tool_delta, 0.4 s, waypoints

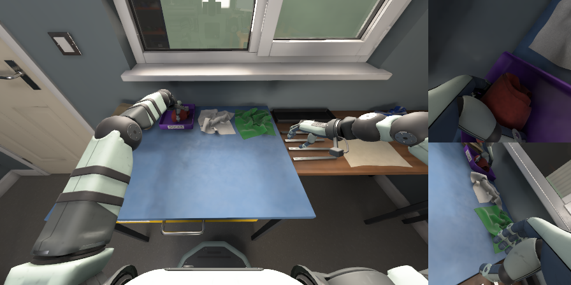R 307 400 355, -10 99 13, -56 -17 81, 36, tips 12 15 104, 18 64 106, 3 63 105, -11 64 102. L -185 486 621, 0 100 6, -5 6 -100, 66, tips 12 0 105, 18 -79 106, 3 -79 106, -10 -79 102. Base. Head 0 49. Camera 1328, 0 75 66, 100 0 0

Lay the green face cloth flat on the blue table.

R500500500500500500501t500499500i500500500m500500500r500500500 L500507443505501502501t500500500i500500500m500500500r500500500
